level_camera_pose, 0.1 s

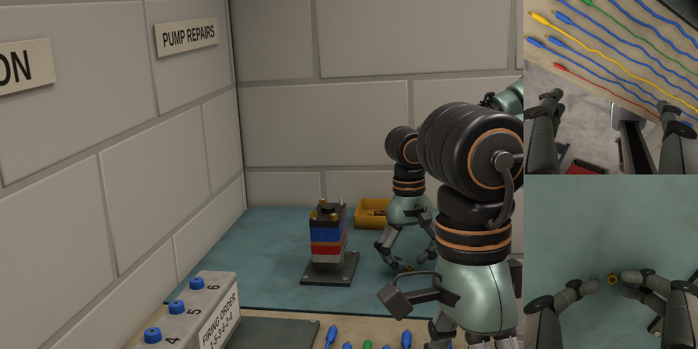R 248 507 1125, 0 100 0, -97 0 -22, 25, tips 0 -22 129, 12 21 131, -12 21 131. L 158 358 486, 0 100 0, -18 0 98, 126, tips 0 75 145, 12 -74 147, -12 -74 147. Base. Camera 521, -2 26 97, 100 8 0
R562627531500600500403500478025t500500500i500500500m500500500 L540590372500600500482500598126t500500500i500500500m500500500 B500500500

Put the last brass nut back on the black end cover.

R562630531500600500403500478026
